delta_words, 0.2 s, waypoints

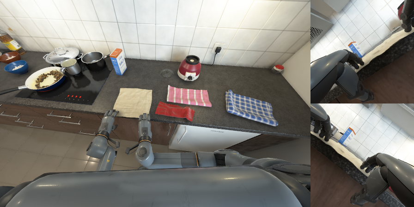R -74 622 282, -3 79 61, -2 -61 79, 75, tips 17 1 124, 28 92 125, 6 92 125, -17 92 121. L -259 626 313, 2 78 63, -3 63 -78, 75, tips 17 -1 124, 28 -93 125, 6 -93 124, -17 -92 121. Base. Head -2 55. Camera 1511, 0 82 57, 100 0 0

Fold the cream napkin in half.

R right 0 close 1t500501500i500500500m500500500r500500500 L down 1 tipaway 0 close 2t499501500i500501500m500502500r500500500 B500500500
